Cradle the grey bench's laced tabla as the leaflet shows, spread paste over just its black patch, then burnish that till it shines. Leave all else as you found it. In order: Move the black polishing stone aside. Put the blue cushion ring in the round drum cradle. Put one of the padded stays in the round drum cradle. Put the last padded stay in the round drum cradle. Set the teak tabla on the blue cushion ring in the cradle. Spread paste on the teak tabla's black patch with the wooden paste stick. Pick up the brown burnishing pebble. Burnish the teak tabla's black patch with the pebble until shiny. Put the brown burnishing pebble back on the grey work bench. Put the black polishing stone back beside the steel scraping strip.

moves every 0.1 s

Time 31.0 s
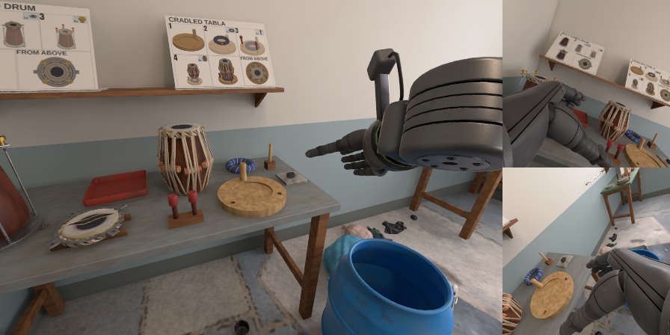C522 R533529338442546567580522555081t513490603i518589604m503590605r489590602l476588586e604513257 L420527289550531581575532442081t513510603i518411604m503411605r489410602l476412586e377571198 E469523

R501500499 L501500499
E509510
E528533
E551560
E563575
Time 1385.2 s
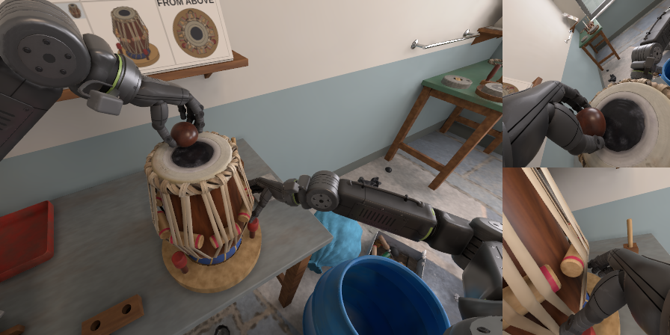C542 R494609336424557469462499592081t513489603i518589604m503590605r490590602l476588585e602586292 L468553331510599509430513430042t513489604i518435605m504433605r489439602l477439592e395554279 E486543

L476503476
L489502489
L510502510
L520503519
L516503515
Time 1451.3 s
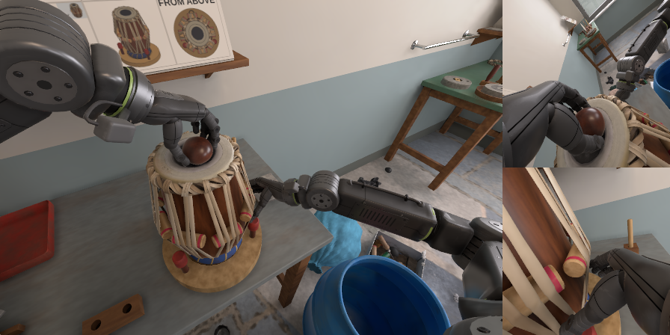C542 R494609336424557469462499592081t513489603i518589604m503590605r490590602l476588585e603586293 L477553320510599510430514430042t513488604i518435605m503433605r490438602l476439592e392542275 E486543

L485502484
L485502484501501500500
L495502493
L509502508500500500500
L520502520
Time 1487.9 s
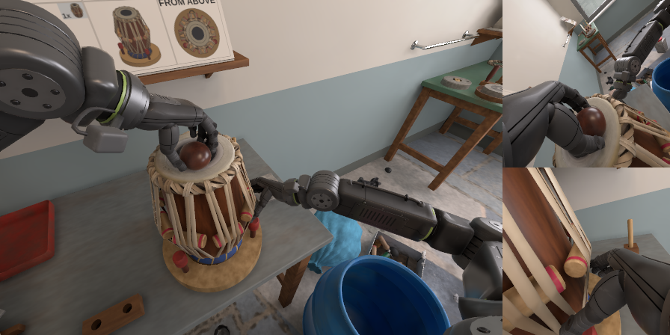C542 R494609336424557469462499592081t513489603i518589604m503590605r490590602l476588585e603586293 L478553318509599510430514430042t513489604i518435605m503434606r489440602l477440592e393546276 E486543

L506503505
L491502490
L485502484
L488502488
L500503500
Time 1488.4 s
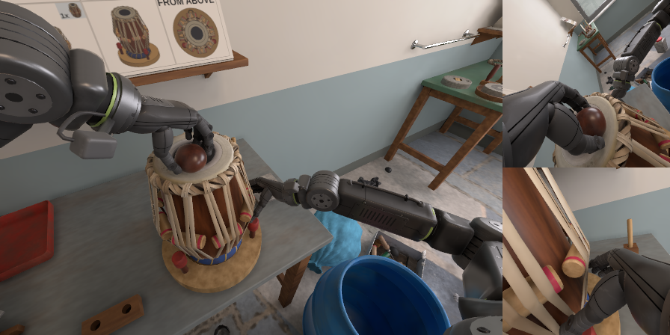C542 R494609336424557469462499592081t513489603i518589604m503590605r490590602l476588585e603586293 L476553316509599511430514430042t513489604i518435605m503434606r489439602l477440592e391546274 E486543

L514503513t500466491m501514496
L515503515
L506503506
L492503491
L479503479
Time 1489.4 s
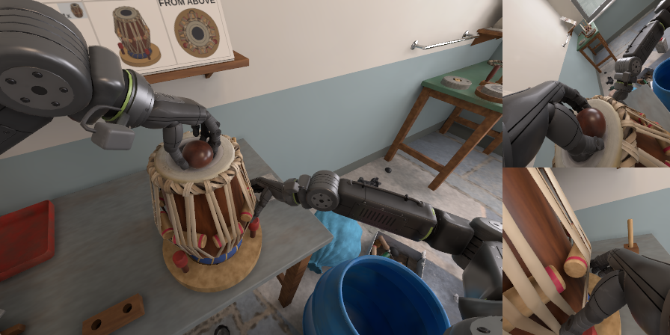C542 R494609336424557469462499592081t513489603i518589604m503590605r490590602l476588585e603586293 L479553319509599510430514430042t512490605i518436605m504434605r489440602l477440592e394546277 E486543

L500503499t503465490m500512497
L490503490
L490503490
hold
hold
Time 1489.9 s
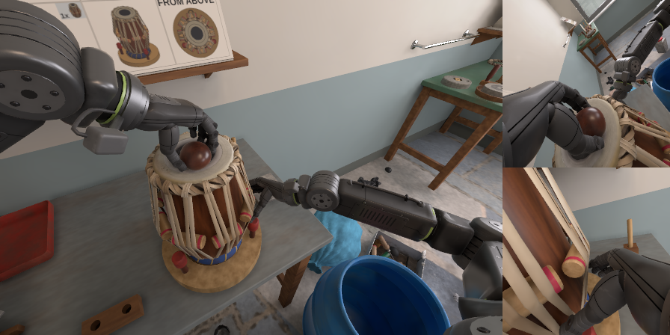C542 R494609336424557469462499592081t513489603i518589604m503590605r490590602l476588585e603586293 L477553317509599511430514430042t512489604i518435605m504433605r489439602l477440592e393547276 E486543

L498503498
Lm501514496
L498500498
L497496499e498493497
L493494504e495490494
L488495511e493488491
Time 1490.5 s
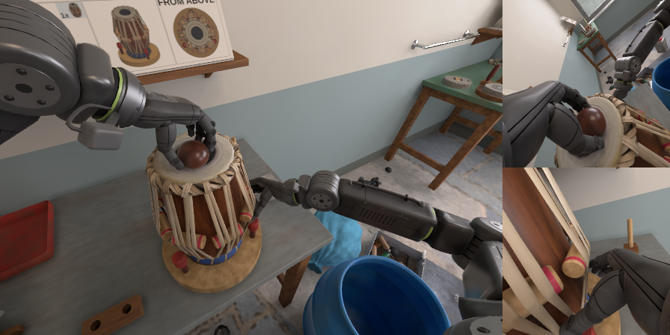C542 R494609336424557469462499592081t513489603i518589604m503590605r490590602l476588585e603586292 L476552318509599510430514430042t513489604i518436605m504433605r489439602l477440592e392545275 E486543

L484497517e492490490
L480499521499500500500e491492489
L480499521e492493490
L483499518e494493492
L488501512e496497495
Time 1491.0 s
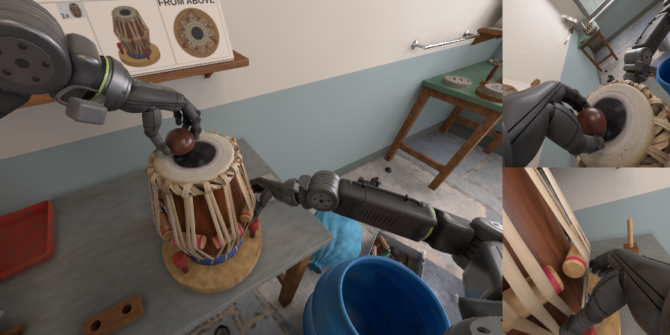C542 R494609336424557469462499592081t513489603i518589604m503590605r490590602l476588585e603586292 L469552326510599509429513430042t513489604i518436605m504433605r489439602l477440592e389541270 E486543

L494504505e497501497
L497504501e498502498
Le499501499
hold
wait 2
L500502499500500499500
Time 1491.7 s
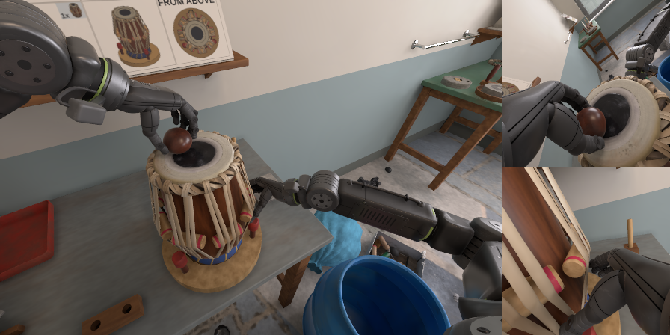C542 R494609336424557469462499592081t513489603i518589604m503590605r490590602l476588585e603586293 L467553327509599509430513430042t513489604i518436605m504433605r489439602l477440592e388541270 E486543

hold
hold
L498502498
L490502489
L483502482
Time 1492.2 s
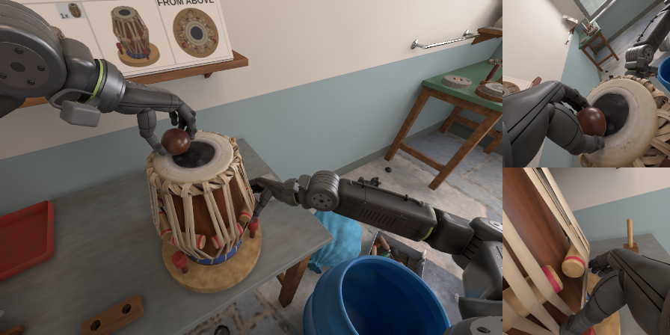C542 R494609336424557469462499592081t513489603i518589604m503590605r490590602l476588585e602586292 L466553326510599510430514430042t513489604i518435605m504433605r489439602l477440592e387541269 E486543

L493502491
L509502507500500500500
L520502518
L520502518
L505502503
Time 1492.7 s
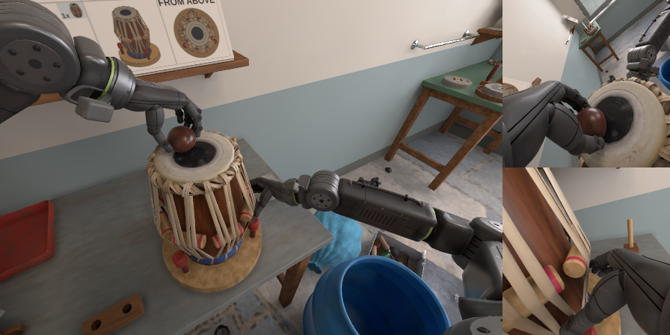C542 R494609336424557469462499592081t513489603i518589604m503590605r490590602l476588585e603586293 L469553329510599509430514430042t513490604i518436605m504434605r489440602l477440592e389541271 E486543

L488502487t503466491r500504499
L483502481
L488502486
L504502502
L516502515
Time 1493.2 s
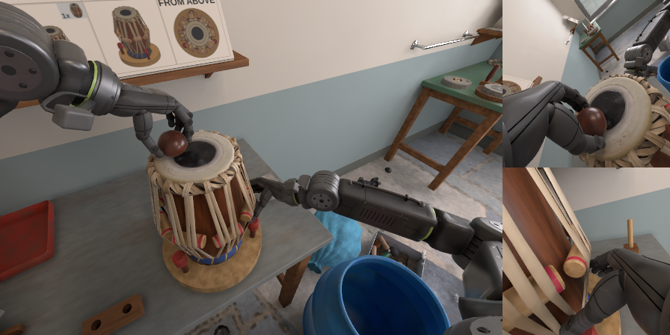C542 R494609336424557469462499592081t513489603i518589604m503590605r490590602l476588585e603586293 L466553326510599510430514430042t514490605i518436605m504434605r489440602l477440592e387542268 E486543

hold
L505503504
L490503488
L480503479
L487502486
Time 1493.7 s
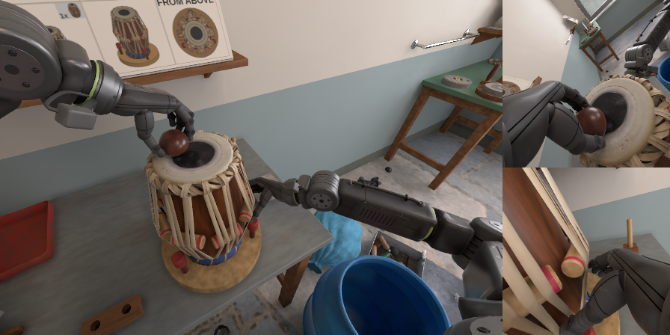C542 R494609336424557469462499592081t513489603i518589604m503590605r490590602l476588585e603586292 L465553325510599510430514430042t514489605i518435605m504434605r489440602l477440592e387542268 E486543

L502502501
L518502516t500466491
L524502522
L511502508
L492502490
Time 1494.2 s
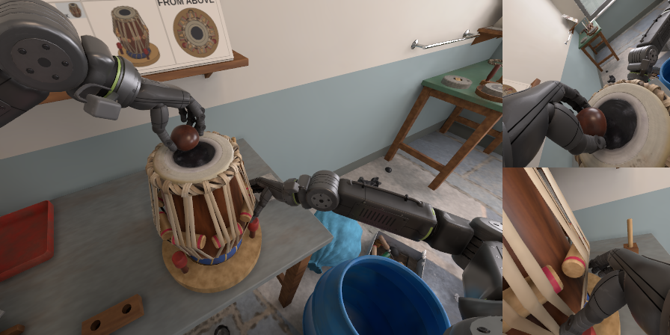C542 R494609336424557469462499592081t513489603i518589604m503590605r490590602l476588585e603586293 L470553330510599509430514430042t514490605i518436605m504434605r489440602l477440592e391542273 E486543

L480502478
L479502479
L495502495
L512502512
L518503517
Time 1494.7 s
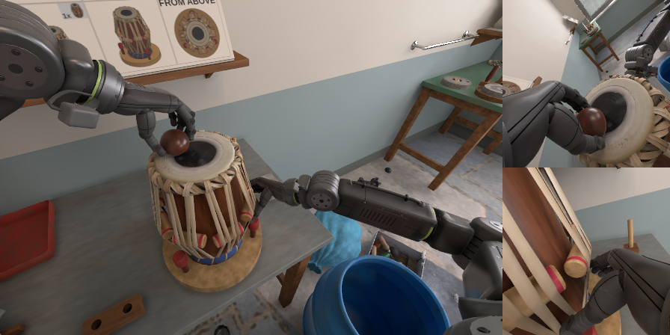C542 R494609336424557469462499592081t513489603i518589604m503590605r490590602l476588585e603586293 L467553327510599510430514430042t513490605i518436605m504434605r489440602l477440592e388543270 E486543

L513503511
L497502494
L484502482
L485502484
L495502494
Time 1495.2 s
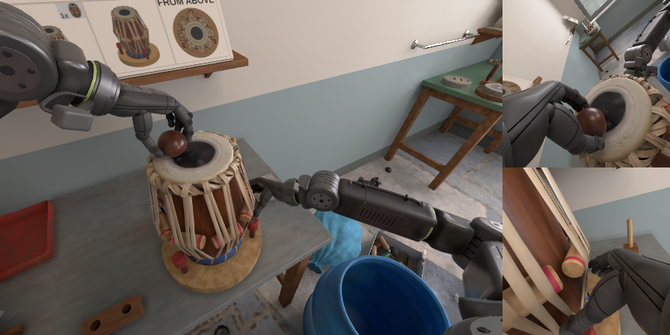C542 R494609336424557469462499592081t513489603i518589604m503590605r490590602l476588585e603586293 L465553325510599510430514430042t513490605i518436605m504434605r489440602l477440592e387543268 E486543

L511502510
L520502519
L513503511
L498503496
L482502481
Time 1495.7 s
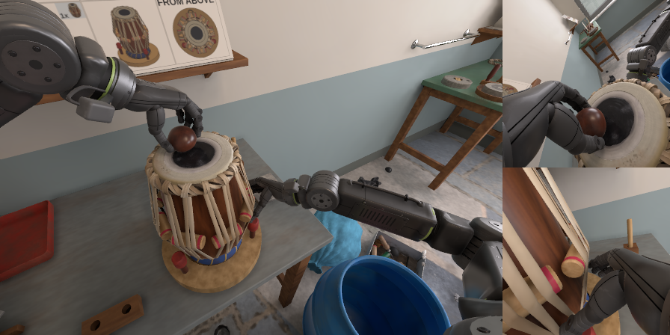C542 R494609336424557469462499592081t513489603i518589604m503590605r490590602l476588585e602586292 L468553328510599510430514430042t513490605i518436605m504434605r489440602l477440592e390543272 E486543

L476502476
L490502489
L509502507
L521502519
L521503519
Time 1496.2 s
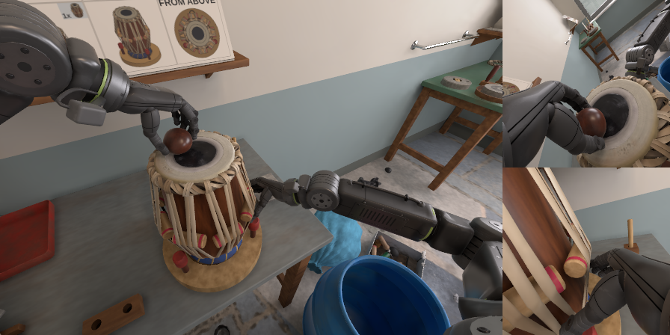C542 R494609336424557469462499592081t513489603i518589604m503590605r490590602l476588585e603586293 L468553328510599509430514430042t513490605i518436605m504434605r489440602l477440592e389544271 E486543

L507502505
L493502491
L489502487
hold
hold
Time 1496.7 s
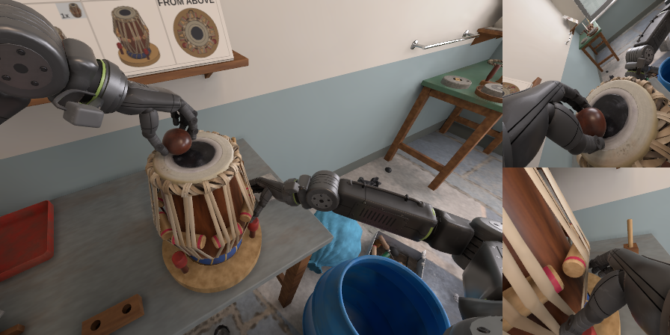C542 R494609336424557469462499592081t513489603i518589604m503590605r490590602l476588585e603586293 L467553327510599510430514430042t513490605i518436605m504434605r489440602l477440592e388544271 E486543

hold
hold
L504502504
L514502513
L512502512
L499502497
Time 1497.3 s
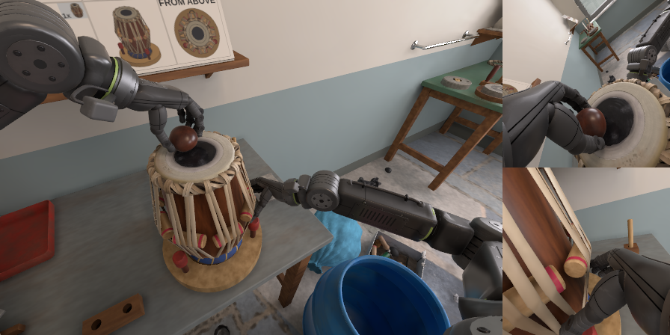C542 R494609336424557469462499592081t513489603i518589604m503590605r490590602l476588585e603586293 L470553330510599510430514430042t513490605i518436605m504434605r489440602l477440592e391544274 E486543

L485502483500499500500
L478502477
L487502487
L505502505
L517502515
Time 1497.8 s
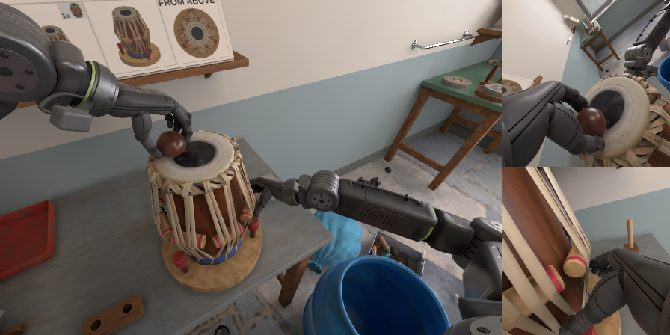C542 R494609336424557469462499592081t513489603i518589604m503590605r490590602l476588585e603586293 L466553326510599510430514430042t513490605i518436605m504434605r489440602l477440592e388545270 E486543

L517503515
L505503503
L488502486
L483502482
L489502488
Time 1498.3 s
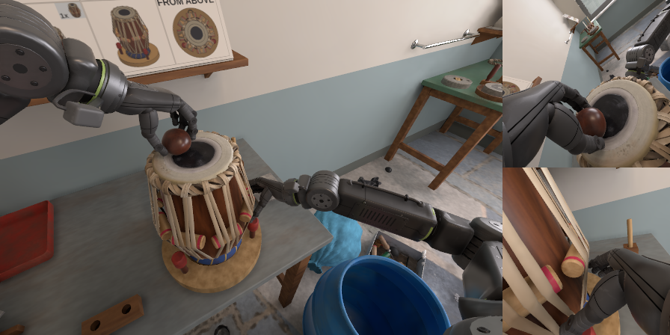C542 R494609336424557469462499592081t513489603i518589604m503590605r490590602l476588585e603586292 L466553326510599510430514430042t513490605i518436605m504434605r489440602l477440592e388545270 E486543

L503502503
L518503517
L518502517
L506502504
L489502487
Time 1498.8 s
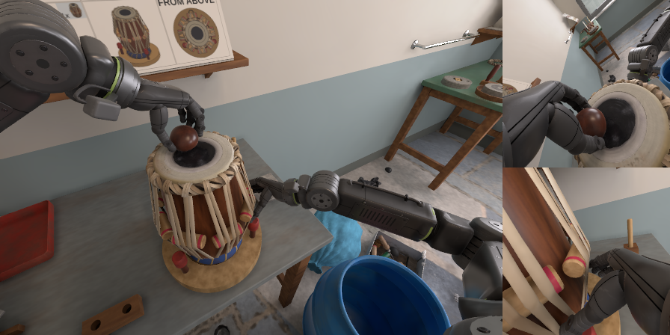C542 R494609336424557469462499592081t513489603i518589604m503590605r490590602l476588585e603586292 L470553329510599509430513430042t513490605i518436605m504434605r489440602l477440592e391544274 E486543

L477502475
L482503481
L500503499
L516502515
L522502521
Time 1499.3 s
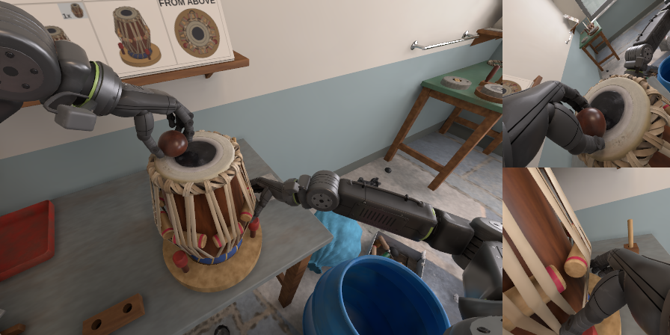C542 R494609336424557469462499593081t513489603i518590604m503590605r490590602l476588585e603586293 L467553327510599510430514430042t513490605i518436605m504434605r489440602l477440592e389545271 E486543

L513503511
L495503492
L484503482
L484502483
L495502495
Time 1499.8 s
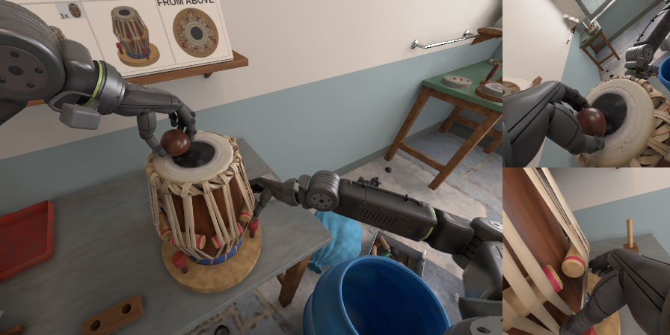C542 R494609336424557469462499592081t513489603i518589604m503590605r490590602l476588585e603586293 L466553325510599510430514430042t513490605i518436605m504434605r489440602l477440592e388546270 E486543

L511502511
L517503516
L511503509
L497502495
L483502481
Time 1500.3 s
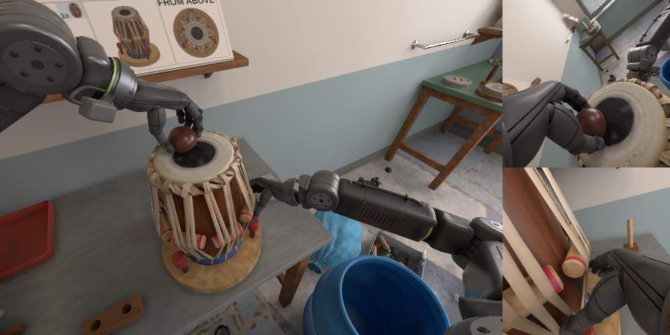C542 R494609336424557469462499592081t513489603i518589604m503590605r490590602l476588585e603586293 L469553329510599509430514430042t513490605i518436605m504434605r489440602l477440592e390545273 E486543

L483502481
L494502493
L511502509
L523502522
L518503517
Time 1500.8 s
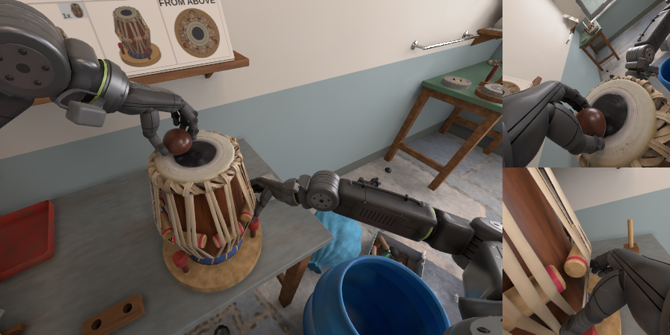C542 R494609336424557469462499592081t513489603i518589604m503590605r490590602l476588585e603586293 L469553328510599509430514430042t513490605i518436605m504434605r489440602l477440592e391546273 E486543

L500503499t503465490m499513497r502504499
L484502482
L478502476
L488502486
L506502505
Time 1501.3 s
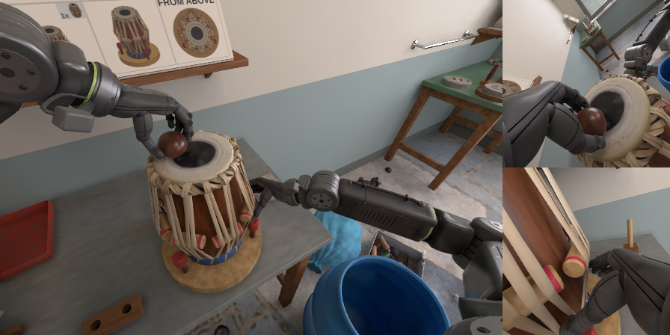C542 R494609336424557469462499592081t513489603i518589604m503590605r490590602l476588585e603586293 L465553325510599510431514430042t514489605i518436605m503434605r490440602l477440592e387547270 E486543

L517502516
L517503515t500466490
L505503503
L488502486
L483502482
